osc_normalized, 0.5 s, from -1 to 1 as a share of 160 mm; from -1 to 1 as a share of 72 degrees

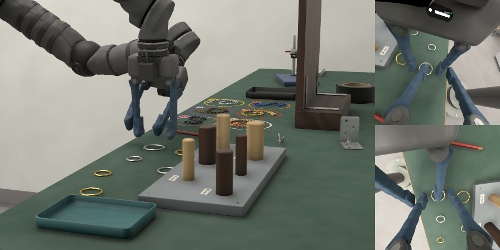R 520 -217 39, 1 5 -100, 94 -34 0, 57. L 495 -194 47, -34 -68 -65, -93 34 12, 50. Camera 533 -1522 332, 4 98 -21, 100 -4 0

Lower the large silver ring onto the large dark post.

[0.001, 0.001, -0.065, 0.000, 0.000, 0.000, 0.07, -0.006, -0.017, -0.075, 0.000, 0.000, 0.000, 0.19]
